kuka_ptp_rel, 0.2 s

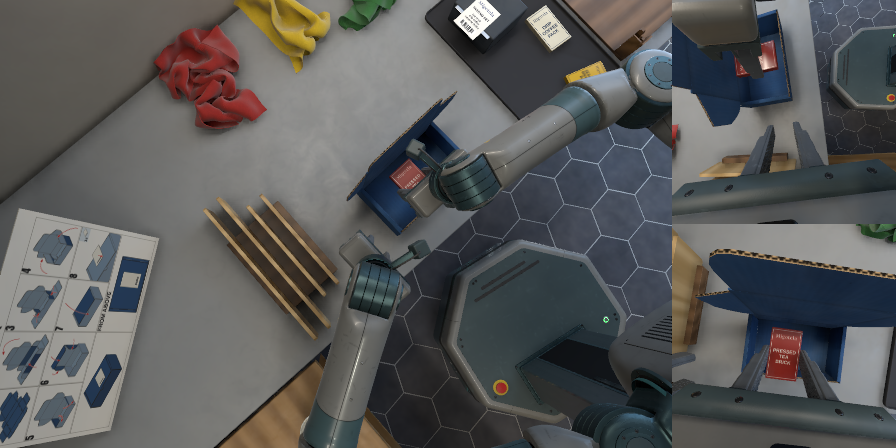R joints 83 -12 -83 81 69 -95 80, 562 229 876, 23 4 -97, 19 -98 1, 54. L joints 78 78 -74 126 91 -78 -31, 491 369 895, 18 -22 -96, -97 -20 -14, 34. Torso joints 618. Base. Camera 492 464 1858, 9 -6 -99, -52 -85 0

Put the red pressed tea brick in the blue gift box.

R: PTP_REL {A1 -0.05, A2 -0.02, A3 0.05, A4 -0.16, A5 -0.07, A6 0.04, A7 -0.14}
R: GRIP(39.2)
L: PTP_REL {A1 0.04, A2 -0.09, A3 0.00, A4 0.03, A5 -0.03, A6 -0.07, A7 0.11}
